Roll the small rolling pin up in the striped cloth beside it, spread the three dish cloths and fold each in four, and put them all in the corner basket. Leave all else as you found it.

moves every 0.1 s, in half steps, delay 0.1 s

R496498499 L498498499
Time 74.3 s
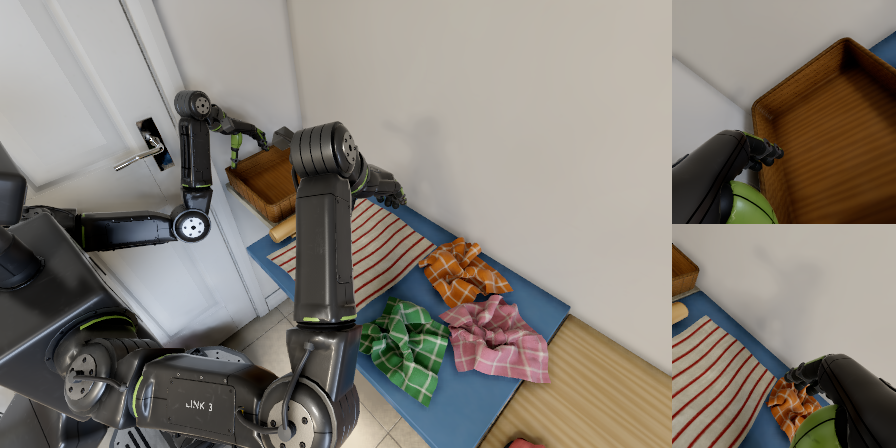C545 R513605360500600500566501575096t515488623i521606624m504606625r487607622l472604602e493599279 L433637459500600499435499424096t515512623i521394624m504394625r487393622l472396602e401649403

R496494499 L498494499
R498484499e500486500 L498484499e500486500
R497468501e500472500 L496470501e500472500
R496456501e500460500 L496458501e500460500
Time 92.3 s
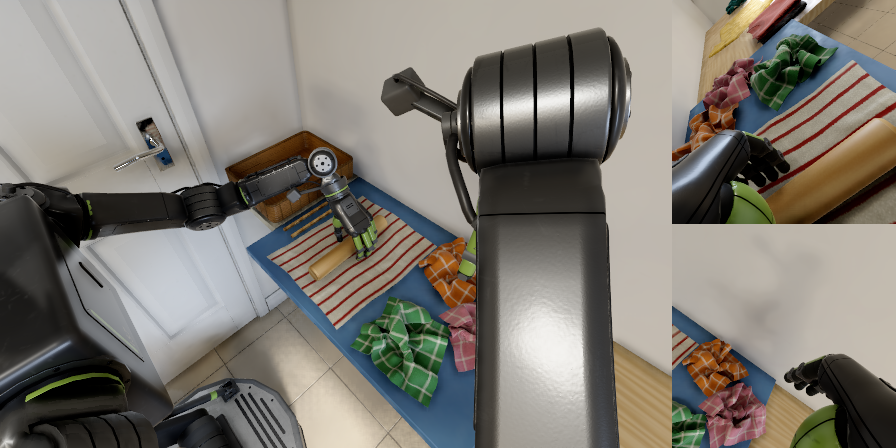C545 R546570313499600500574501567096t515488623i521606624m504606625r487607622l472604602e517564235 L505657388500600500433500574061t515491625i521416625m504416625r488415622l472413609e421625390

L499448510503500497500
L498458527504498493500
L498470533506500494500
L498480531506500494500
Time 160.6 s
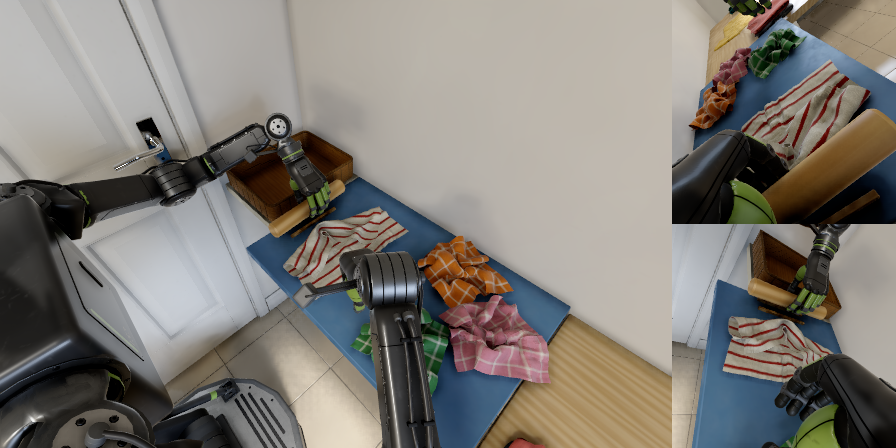C545 R507632335500600500479500598034t515522624i521571625m504571625r487572622l472574609e517615244 L477653418500600500432500574035t517480624i521430626m503430625r487430621l472433610e398621408

R498498499 L498532499
L499524497
L499510497
hold
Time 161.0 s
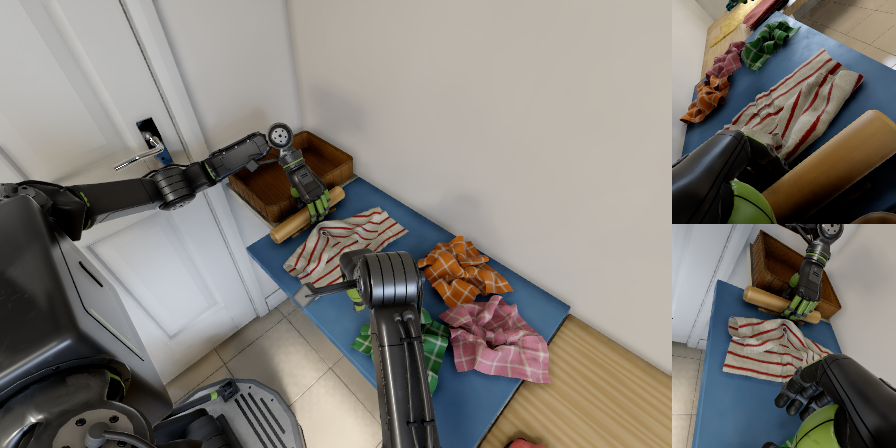C545 R507632335500600500479500598034t515522624i521571625m504571625r487572622l472574609e517615244 L477659418500600500432500574035t517480624i521430626m503430625r487430621l473433610e398624407

hold
hold
Lt500489498i500506499m500503499r500501500l500501500
L498498499t501500500i500499500m500501500r500501500l500501500
Lt500502500i500498500m500498500r500498500l500498500
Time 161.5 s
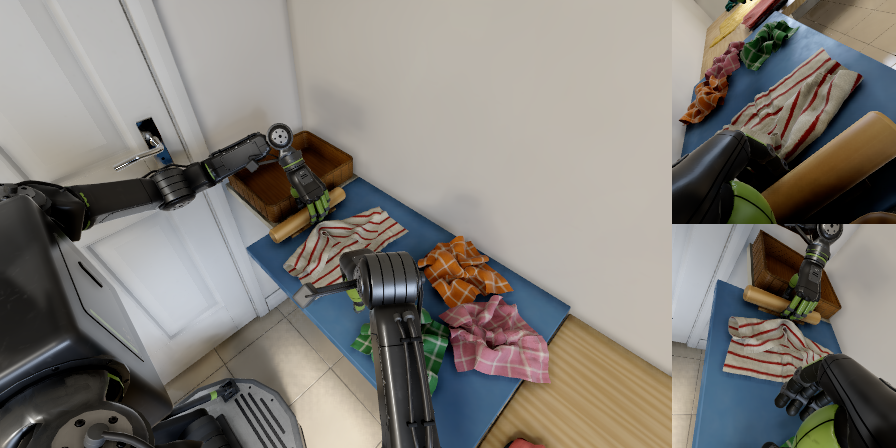C545 R507633335500600500479500598034t515522624i521571625m504571625r487572622l472574609e517615244 L477659418500600500433500574035t516480624i521430626m503430625r487429621l473432610e398624407

Lt500503500i500495500m500495500r500496500l500496500
Lt500509500i500488500m500488500r500492500l500486500
Lt500510500i500488500m500488500r500488500l501485499
Lt499506500i500492500m500492500r500491500l501489499
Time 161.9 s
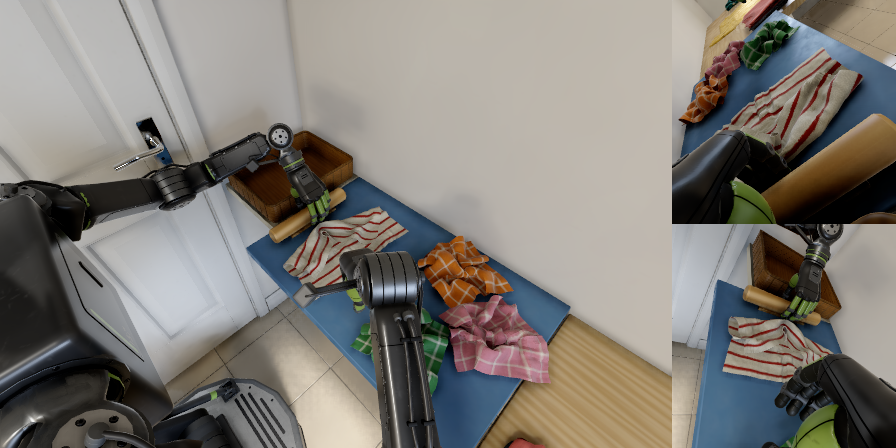C545 R507632335500600500479500598034t515522624i521571625m504571625r487572622l472574609e517615244 L477659418500600500432500574051t516487625i521421626m503421625r487423622l473423610e398624407

L498490499t499501500l500494499
L498478499
L498462499
L498450499t500499500m501500500
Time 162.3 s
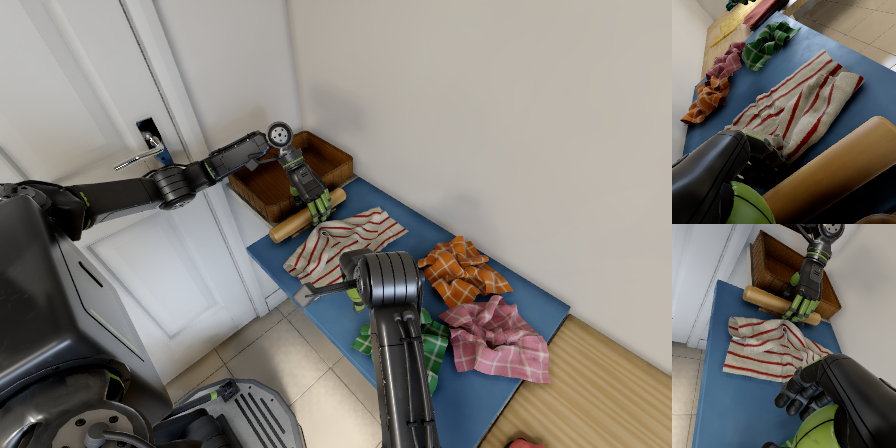C545 R507632335500600500479500598034t515522624i521571625m504571625r487572622l472574609e517615244 L477657418500600500432500574059t515491625i521416626m503416625r487416622l473414609e398623407

L503446497
L511450491503500497500
L526462485504500493500
L538472481504500493500
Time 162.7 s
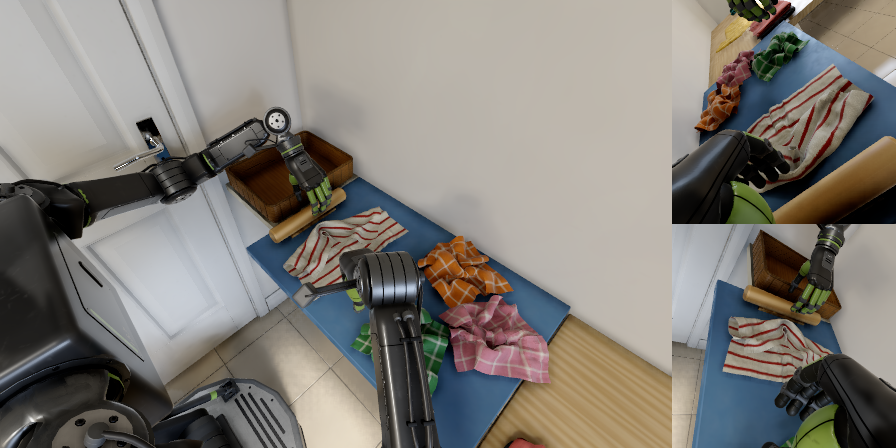C545 R507632335500600500479500598034t515522624i521571625m504571625r487572622l472574609e517615244 L478647418501600501432500574059t515490625i521416626m504416625r487416622l473414609e399620408

L546478475507500492500
L548480473507500490500
L548480473506500489500
L545480477506500489500
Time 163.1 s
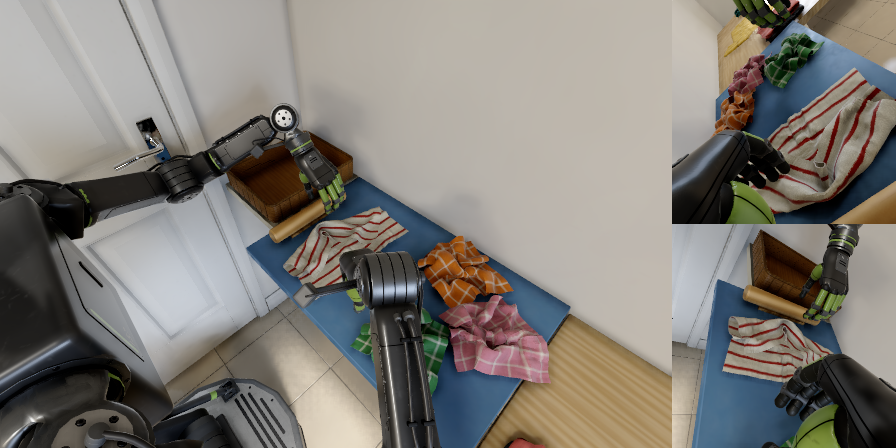C545 R507633335500600500479500598034t515522624i521571625m504571625r487572622l472574609e517615244 L489642412508600506432501574058t515490625i521416626m504416625r487416622l473414609e407617406

L546480475507500490500
L546480475507500490500
L545480477507500490500
L540482479505500491500
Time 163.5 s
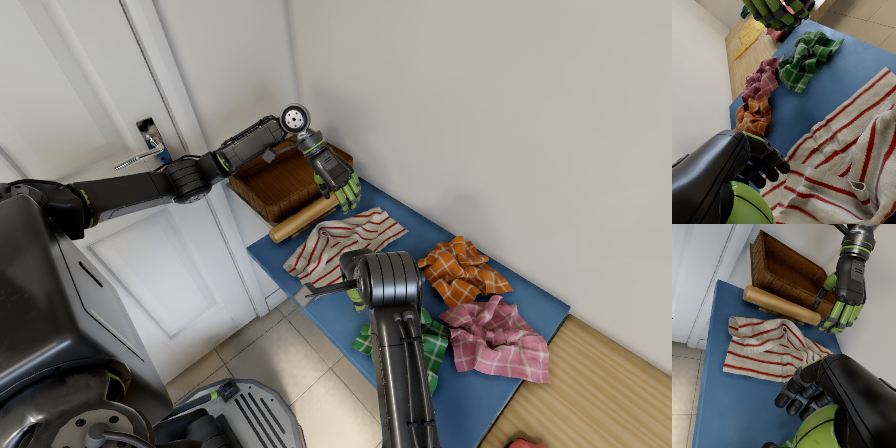C545 R507632335500600500479500598034t515522624i521571625m504571625r487572622l472574609e517615244 L499638408514599510433502574058t515490625i521416626m504416625r487416622l473414609e411616404

L533484481504500493500
L526488485504500493500
L514492490
hold
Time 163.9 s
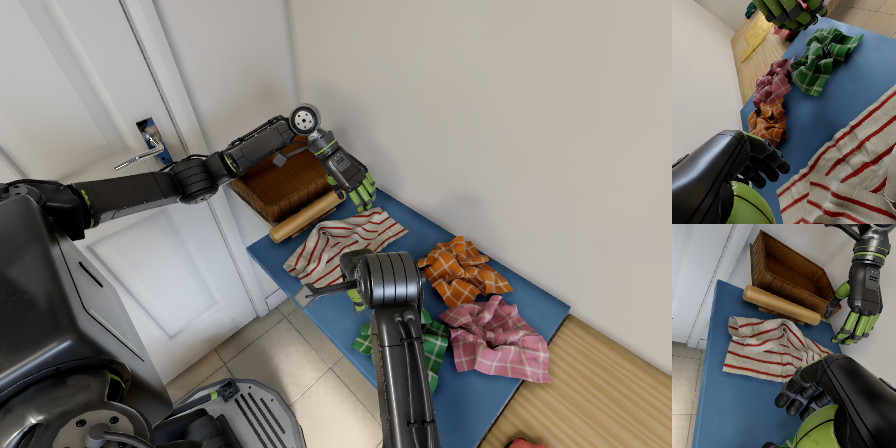C545 R507633335500600500479500598034t515522624i521571625m504571625r487572622l472574609e517615244 L508635404519597514433503574058t515490625i521416626m504416625r487416622l473414609e417614401

L498496499
hold
hold
L498498499 B504500500
B514500500
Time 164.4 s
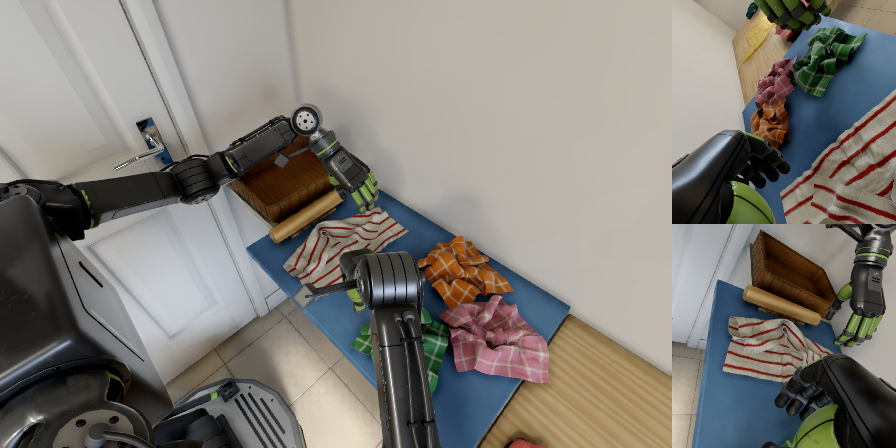C545 R507632335500600500479500598034t515522624i521571625m504571625r487572622l472574609e517615245 L508635404520597514433503574058t515490625i521416626m504416625r487416622l473414609e417614401

B524500500
B529500500
B524500500
hold
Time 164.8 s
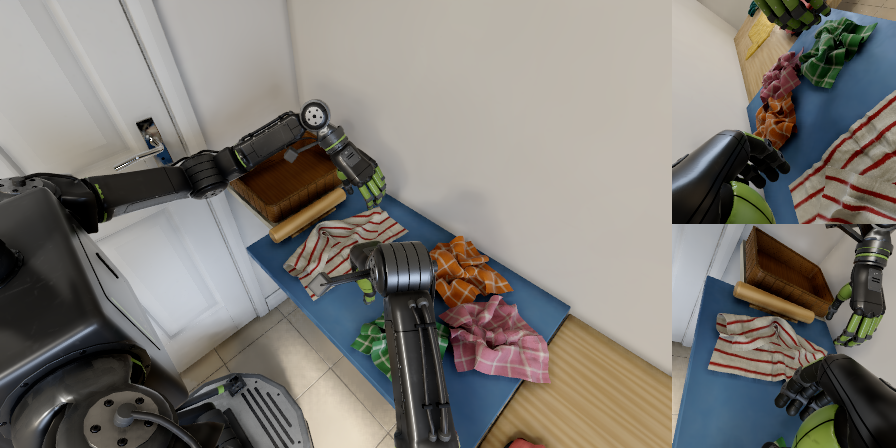C545 R515633342500600500479500598034t515522624i521571625m504571625r487572622l472574609e525615252 L516635411520597514433503574058t515490625i521416626m504416625r487416622l473414609e425614408

hold
hold
hold
hold
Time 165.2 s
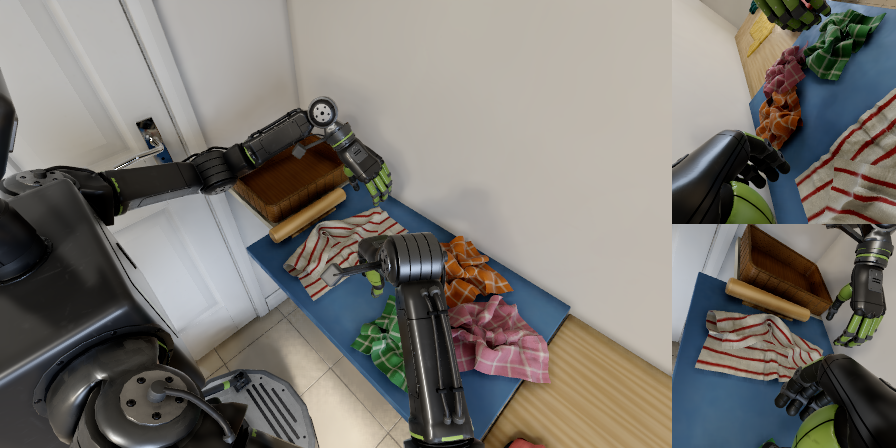C545 R514632341500600500479500598034t515522624i521571625m504571625r487572622l472574609e525615251 L515634410520597514433503574058t515490625i521416626m504416625r487416622l473414609e425614408

hold
hold
hold
hold
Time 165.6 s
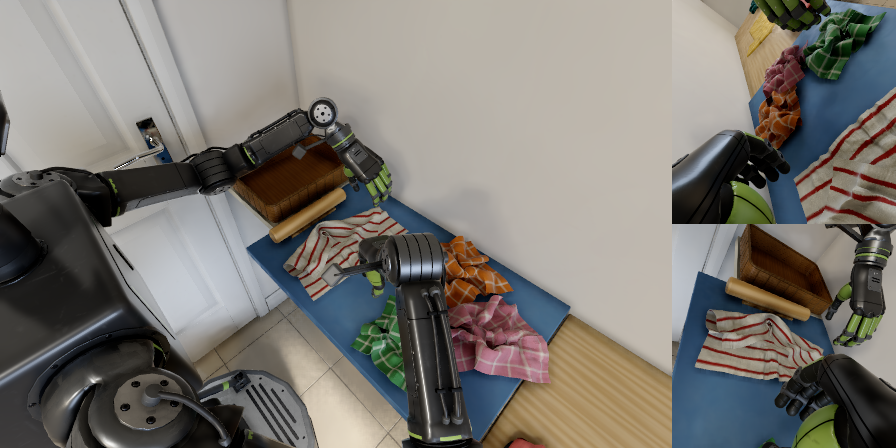C545 R516633343500600500479500598034t515522624i521571625m504571625r487572622l472574609e525615252 L517635412520597514433503574058t515490625i521416626m504416625r487416622l473414609e425614408

hold
R487504506500496500500 L505504497t500493500i500506500m500507500r500507500l500508500
R476512515500490500500 L514510496501500498500t500488500i500511500m500512500r500512500l500512500
R464520522500482500500 L523516495i500511500l500506500
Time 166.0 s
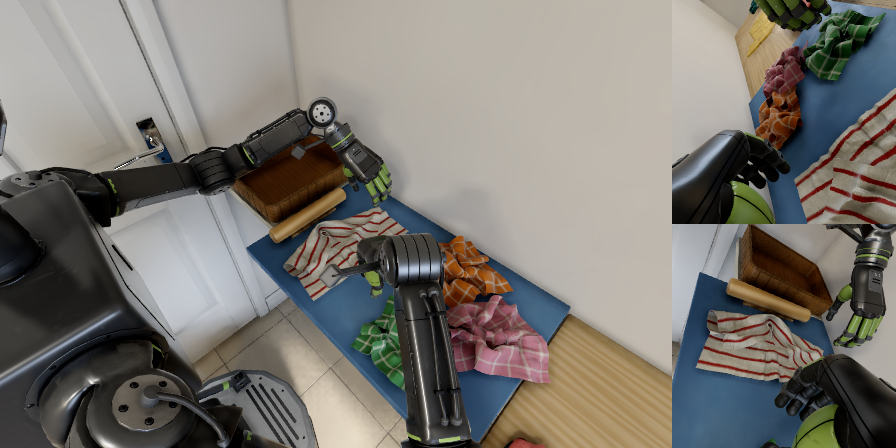C545 R514633343500600500477500597034t515522624i521571625m504571625r487572622l472574609e525616254 L517636411520597514433503574052t515486625i521419626m504420625r487420622l473419609e426614407

R454522525500480500500 L527520494503500497500t500496499i500502499m500501499r500505500l500504500
R449524528500478500500 L530522491t500498500i500503500m500502500r500502500l500502500
R449524528501478498500 L530522491503500497500t500496499i500505499
R451526528501478498500 L530522491503500497500t501489498i500510499m500505500
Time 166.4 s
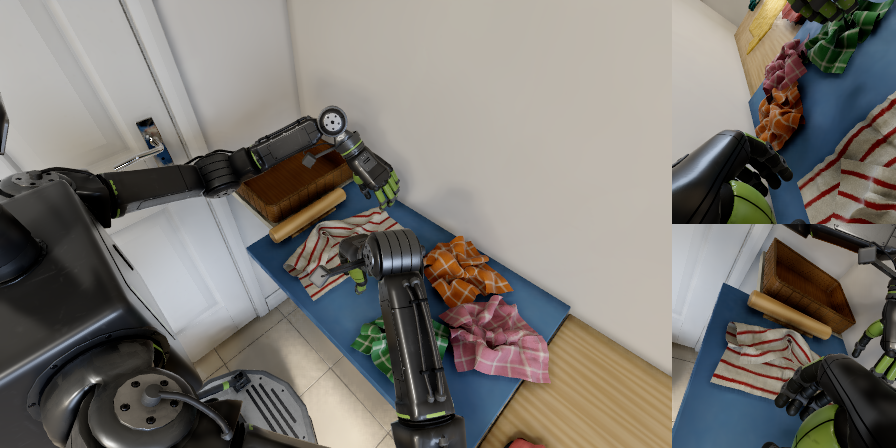C545 R505639349500600500462500592034t515522624i521571625m504571625r487572622l472574609e524621261 L524641409521597515433503574037t515479624i521427626m504427625r487428622l473425609e431613404

R451526528500478500500 L530520491503498497500t500497500i500502500m500501500
R451524528500478500500 L530520491501500496500t499503501i500497500
R452524527500478500500 L528522490501500496500t499506501
R452526527500478500500 L528522490503500497500
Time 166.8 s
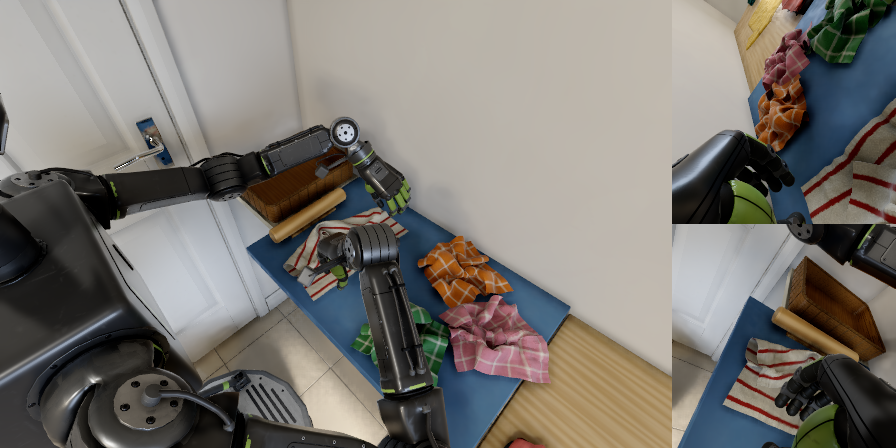C545 R496644354500600500449500586034t515522624i521571625m504571625r487572622l472574609e523624268 L530645408523596517433503574029t516474624i521431625m504429625r487428622l473426609e435612400

R452526527500478500500 L528522492503500497500
R454526525501480498500 L519526493e515484486
R462530521501484498500 L508532496501500498500e506492496
R475538513500490500500 L499534502
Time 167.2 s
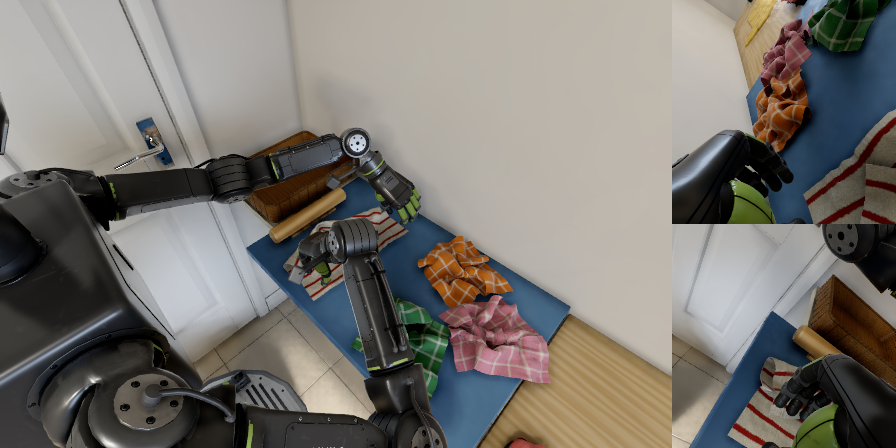C545 R485651360501600500435501576034t515522624i521571625m504571625r487572622l472574609e519629278 L537652406524595518433503574034t515478624i521429625m504429625r487428622l473426609e440609396

R490542505 L497532501e501500496
R498538499 L496526499
R501528498 L496518501
R498514499 L497508497
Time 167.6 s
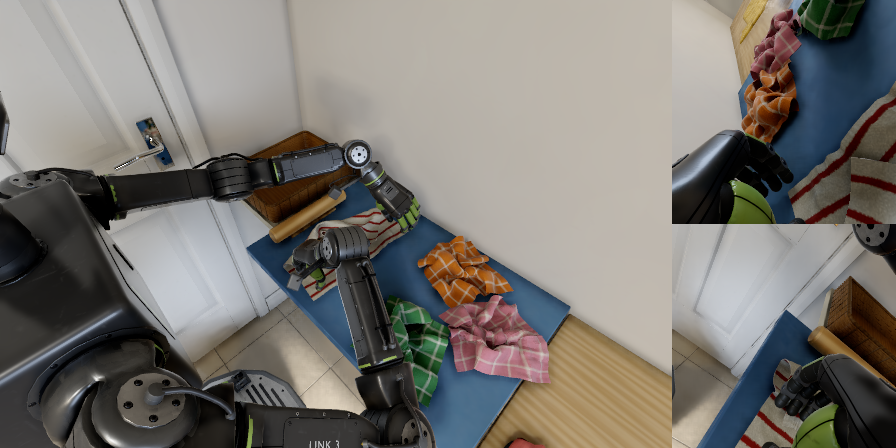C545 R483659361500600500432501574034t515522624i521571625m504571625r487572622l472574609e517632276 L537659406525595518433503574034t515478624i521429625m504429625r487428622l473426609e440610395

hold
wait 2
R498498499
L496498499
R498504499 L496504499e500496500
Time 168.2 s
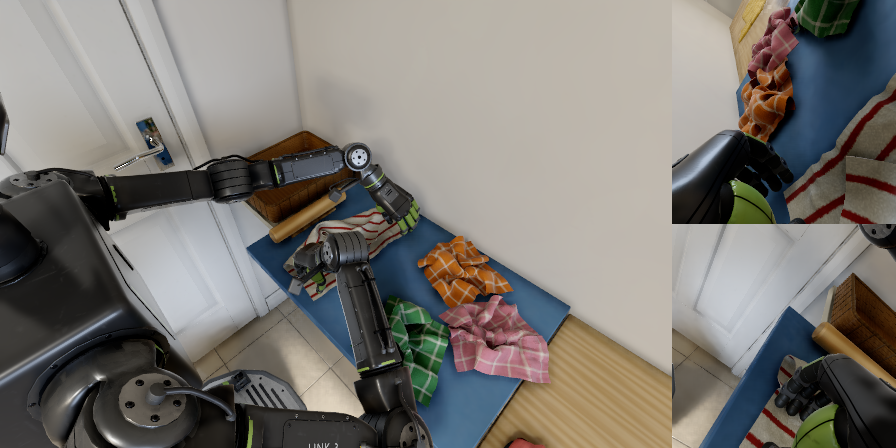C545 R483661361500600500432500574034t515522624i521571625m504571625r487572622l472574609e517632276 L537660406525595518433504574034t515478624i521429625m504429625r487428622l473426609e440610395

R498510499 L496510501e499492502
R498512499 L497510501
R498510499 L498508499
R498506499 L497504497
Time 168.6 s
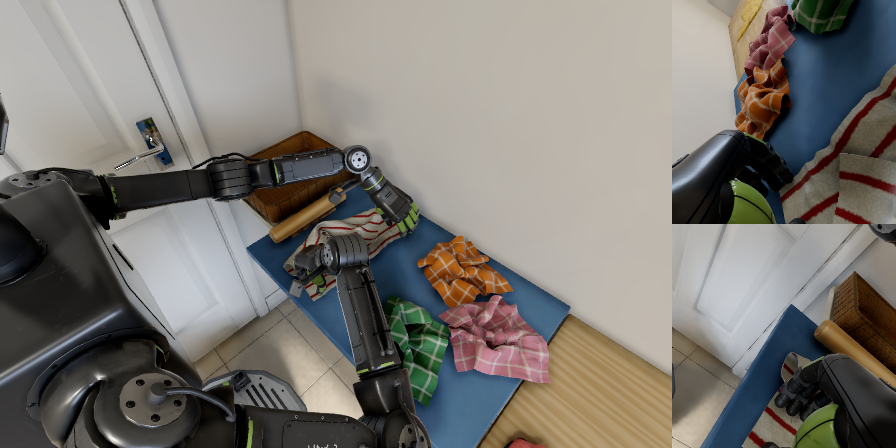C545 R483663361500600500432500574034t515522624i521571625m504571625r487572622l472574609e516633276 L537662407525595518433503574034t515478624i521429625m504429625r487428622l473426609e440610395

Li500499501
hold
Ri500501501
Rt500505500i500497501m500495500r500495500l500495500 Lt501495500i500504500m500505500r500505500l499505500
Ri500496500
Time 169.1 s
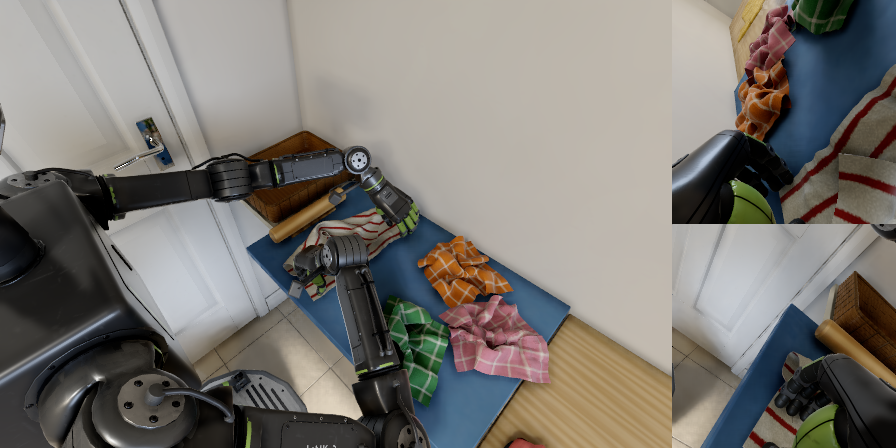C545 R483663361501600500433500574034t515522624i521571625m504571625r487572622l472574609e516633276 L537662406525595518433504574034t515478624i521430625m504429625r487429622l473426609e440610395

R498506499i500494500m500495500r500495500l500495500 Li500505500m500505500r500505500l500505500
Rt500504500i500494500m500495500r500495500l500495500 L495504503t500497500i500505500m500505500r500505500l500505500
R498506499t500504500i500495500m500495500r500495500l500495500 Lt500497500i500506500m500505500r500505500l500505500
Rt500504500i500494500m500495500r500495500l500495500 Lt500497500i500506500m500505500r500505500l500505500
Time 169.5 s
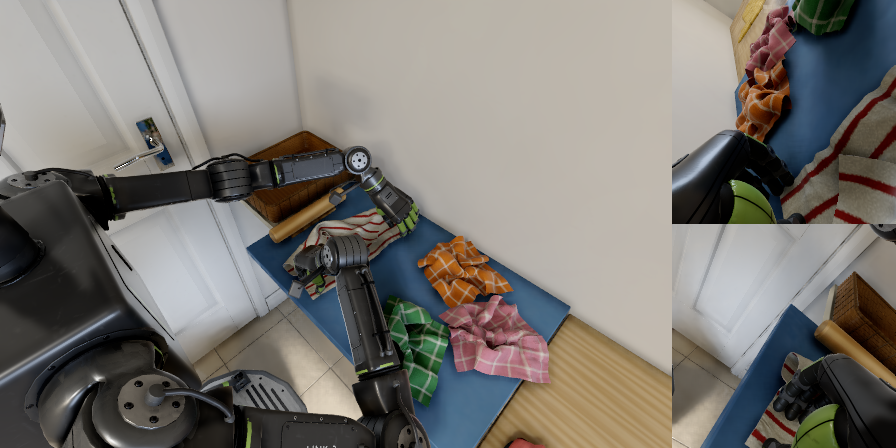C545 R483663361500600500433500574022t515527624i521565626m504564626r487565622l472567609e516633276 L537662406526595518433504574024t515473624i521433626m504436625r487436622l472433609e440610395

Rt500504500i500494500m500495500r500495500l500495500 Lt500496500i500507499m500505500r500505500l500505500
Rt500504500i500494500m500495500r500495500l500495500 Li501507499m500505500r500505500l500505500
Rt500504500i500494500m500494500r500495500l500495500 L495506503t500496500i501507499m500505500r500505500l500505500
Rt500505500i500494500m500494500r500494500l500495500 Lt500496500m500505500r500505500l500505500
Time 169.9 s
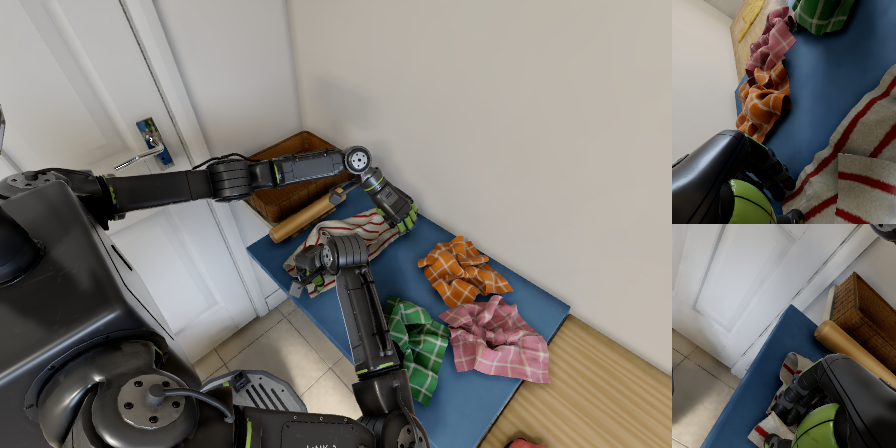C545 R483663362500600500433500574012t515531624i521558626m504558626r487559622l472560609e516633276 L537662406526595518433504574014t515469624i521438625m504442625r487442622l472439609e440609395

Rt500505500i500494500m500494500r500494500l500495500 Lt500496500i500505500m500505500r500505500l500505500
Rt500505500i500494500m500494500r500494500l500495500 Lt500496500i500505500m500505500r500506500l500505500
Rt500505500i500494499m500494500r500494500l501495500 Lt500496500i500506500m500505500r500506500l500505500
Rt500506500m500495500r500495500l501495500 Lt500496500i500507499m500505500r500506500l500505500
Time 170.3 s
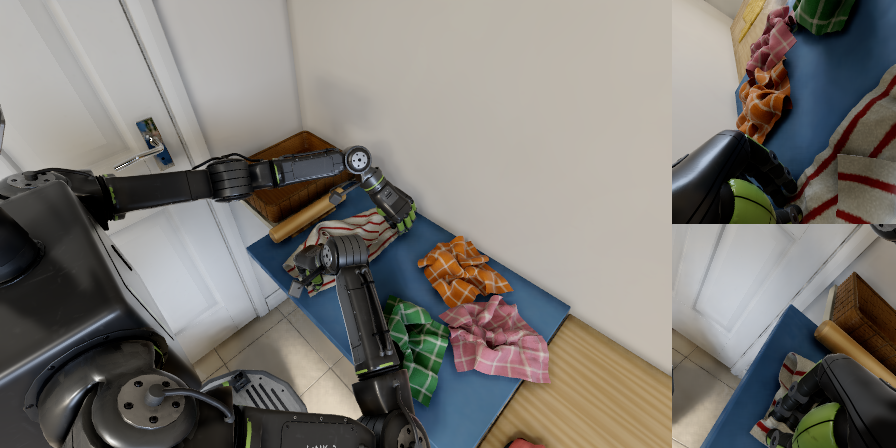C545 R483663362500600500433500574000t515536625i521551626m504550626r487551622l472554609e516633276 L537661406526595518433504574005t515464624i521442626m504448625r487448622l472445609e440609395

Rt500503499i500497499m500499499l500496500 Lt500495500i500508499m500505500l500505500
Rt501512496i499492497m500496498l500497500 Lt499495500i500507499
Rt502520493i499487495m501494497 Lt499495500i500507499
Rt503525490i498485493m501492496 Lt500494500i500506498
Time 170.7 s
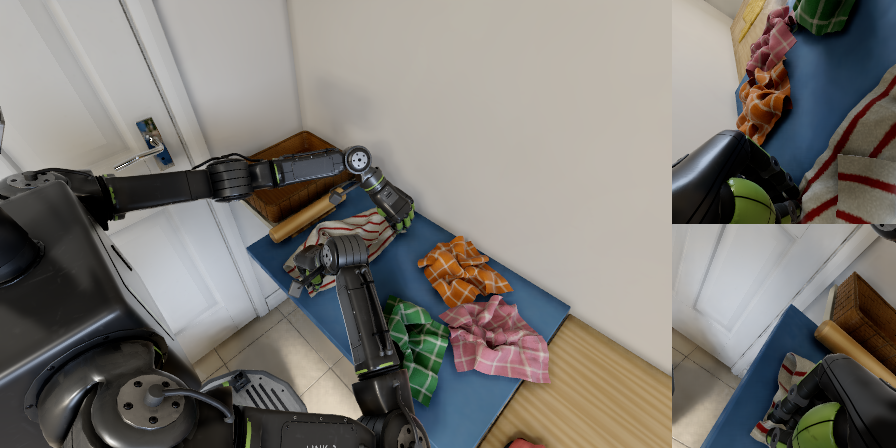C545 R483663362501600500432500574000t515536625i521550626m504549626r487548622l472549609e516633276 L537661406526595518433504574000t515460625i521447626m504452626r487453622l472450609e440609395

Lt500494499
Ri496487494
Lt502488496i499505498m500504498
Lt503481492i498509496m500506496
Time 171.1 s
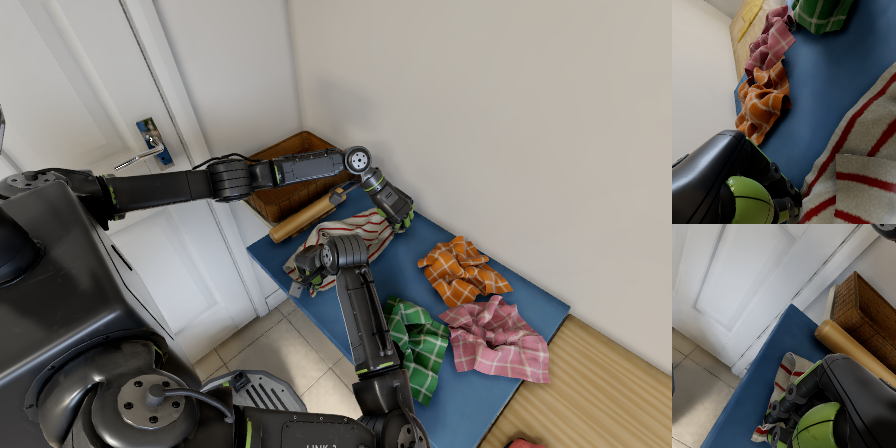C545 R483663362501600500433500574000t515538625i525548625m504548625r487547622l472549609e516633276 L537662406525595518433504574000t514459625i521452625m504452626r487453622l472451609e440609395

Lt503476490i498512495m500507496
Ri494489495 Lt504476490m501507496e496496505
R497506501 L495502503
hold
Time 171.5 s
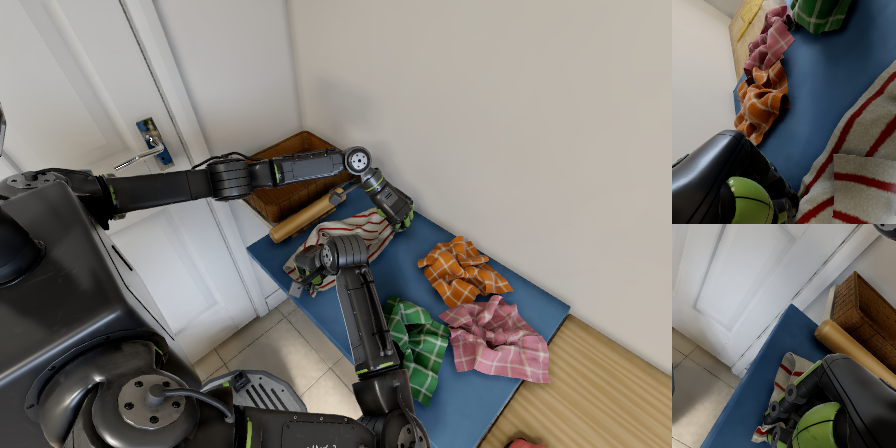C545 R483663362501600500432500574000t515538625i526547625m504548625r487547622l472549609e516633276 L537662406525595518433504574000t511458625i518452625m504453626r487453622l472451609e440609395

hold
R497506501 L496502501
R496506501 L495502503
hold
R496506501
hold
L495502503
R496506501
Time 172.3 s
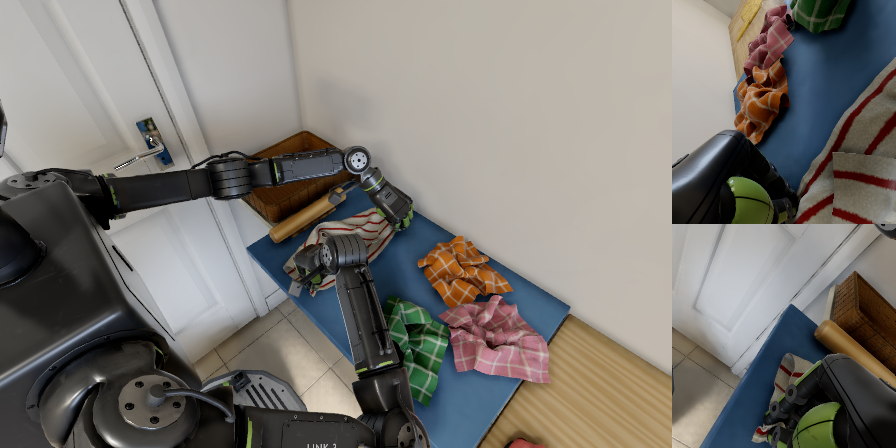C545 R483663362501600500433501574000t514538625i525548625m504548625r487547622l472549609e516633277 L537662407525595518433504574000t512458625i518452625m504452626r487453622l472451609e440609396

L493502502
hold
R496506501
hold
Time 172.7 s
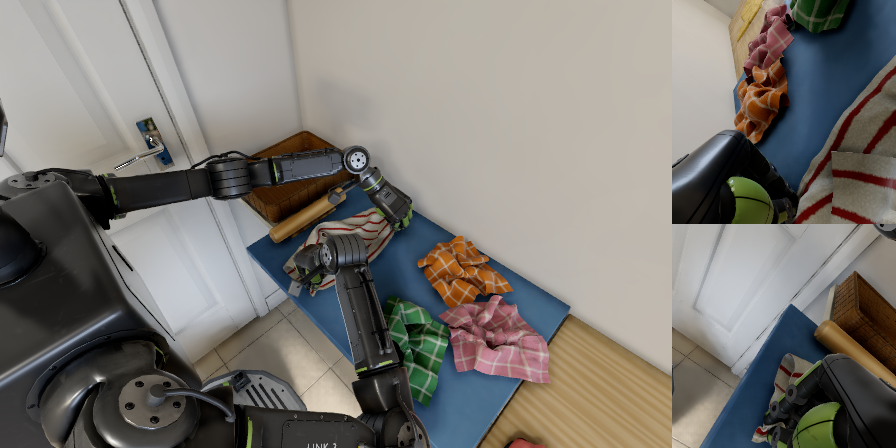C545 R483663362501600500433501574000t514538625i525548625m504548625r487547622l472549609e516633277 L536662407525595518433504574000t512458625i518452625m504452626r487453622l472451609e439609397

hold
R498496499 L496492501
R499484497 L496482501
R499470496 L497470501t505479492i502511496m500506497
R498458493 L498462499t505477490i502512495m500507496
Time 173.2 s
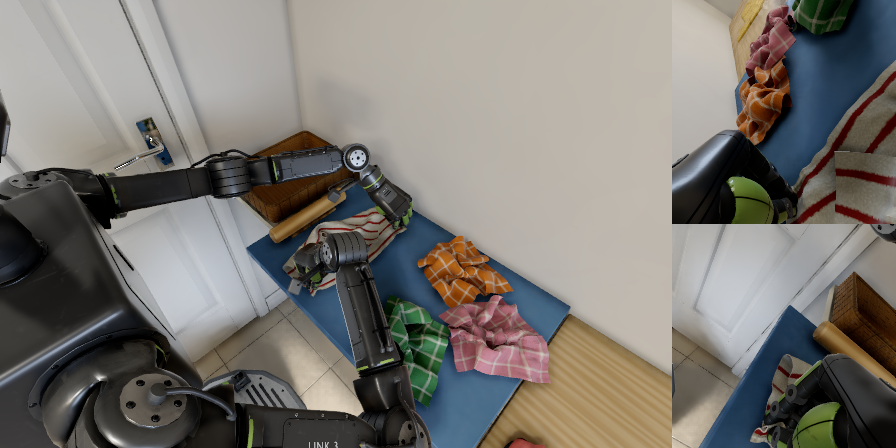C545 R483660362500600500433501574000t514538625i525548625m504548625r487547622l472549609e517632277 L536659407525595518433504574000t512458625i518452625m504452626r487453622l472451609e439608398

R499454491 L500456500t505476490m501507496
R501456492 L500458500t505477490
R502466494 L499468502t503500500i500497501m501497499r500496500l500496500
R499476496 L499478502
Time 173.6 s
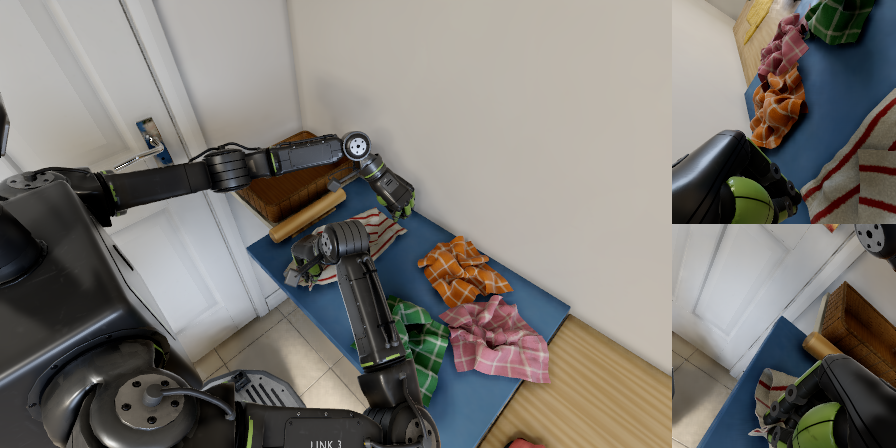C545 R483651360500600500433500574000t514538625i525548625m504548625r487547622l472549609e519629278 L537651408525595518433503574000t513457625i522452625m504451626r487453622l472450609e439605399

R499488497 L498488499
Lt502493498i499503499m500501499
R498498499 L496498499t502495499i499502499m500501500
hold
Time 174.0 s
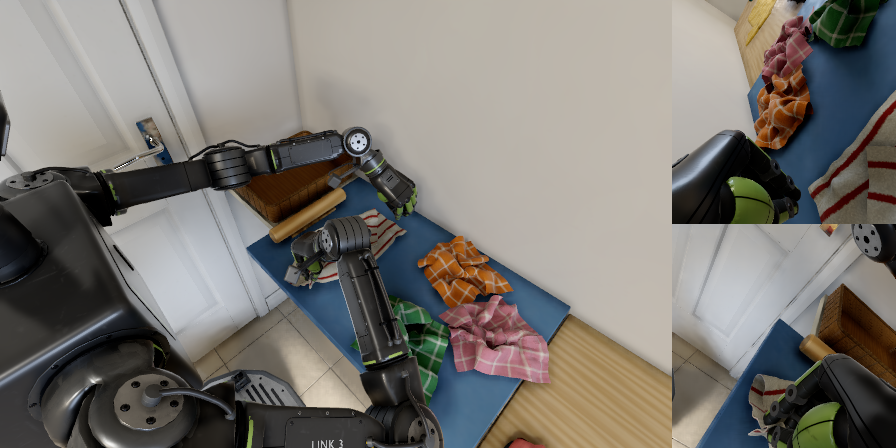C545 R484650360500600500433500574000t514538625i525548625m504548625r487547622l472549609e520628278 L537650408525595518433504574000t514457624i521449626m504449625r487449622l472447609e439604399

Lt501497499i500502499
Li500502499
hold
R497498501
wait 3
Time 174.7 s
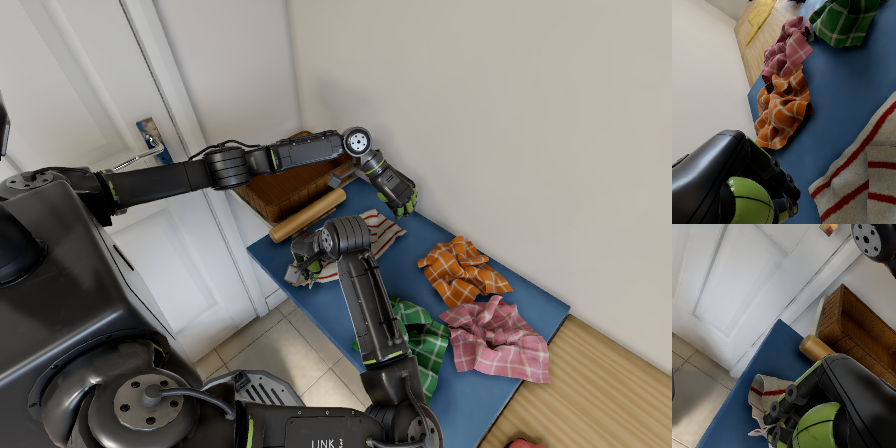C545 R483650360500600500433500574000t514538625i525548625m504548625r487547622l472549609e520628278 L537650408525595518433504574000t513457624i521449625m504449626r487449622l472447609e439604399

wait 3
L496498499497494501500t501499499i500501500m500500499r500498500l500499500
L495500496495486503500t501508500i501492501m500492500r500491500l499492501
L495502496495480503500t501518500i501483501m500485501r500483501l499486501
L495502496492476504500t501521500i500480500m500484500r500481500l501485500
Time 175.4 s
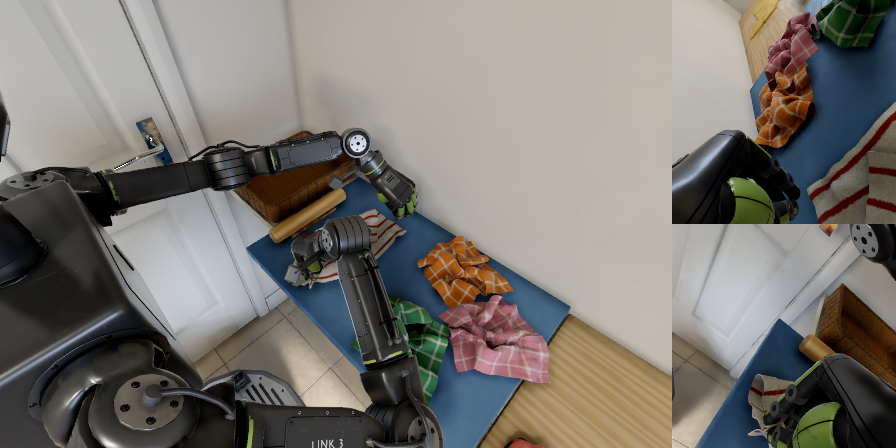C545 R484650360500600500433500574000t514538625i525548625m504548625r487547622l472549609e520628278 L537651407522596518427504568007t514464624i522442626m504442626r487441622l472440610e438606400

L495502496490474505500m500486500l501488499
L496502494490474505500i499493499l501492499
L496502494492474506500l500494500e494500504
L496502494492474506500i499500500
